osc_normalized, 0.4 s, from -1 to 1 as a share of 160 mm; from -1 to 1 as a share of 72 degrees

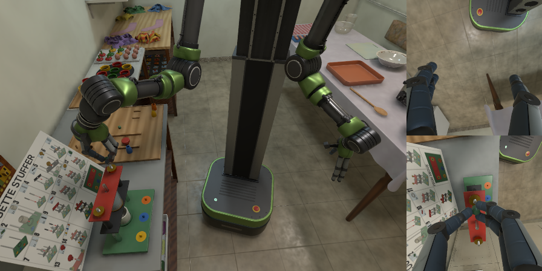R 548 -414 280, 0 2 -100, -32 95 2, 3, tips 0 -11 145, 12 11 146, -12 8 146. L 171 390 24, 0 0 -100, -100 0 0, 126, tips 0 75 145, 12 -74 147, -12 -74 147. Base. Camera 896 3 809, -68 -19 -70, -26 97 -2

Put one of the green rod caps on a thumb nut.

[0.002, 0.002, -0.153, 0.012, 0.006, 0.001, 1.00, 0.000, 0.000, 0.000, 0.000, 0.000, 0.000, 0.000, 0.000, 0.000, 0.000, 0.000, 0.000, 0.000, 0.000, 0.000, -1.00, 0.000, 0.000, 0.000, 0.000, 0.000, 0.000, 0.000, 0.000, 0.000, 0.000, 0.000, 0.000]
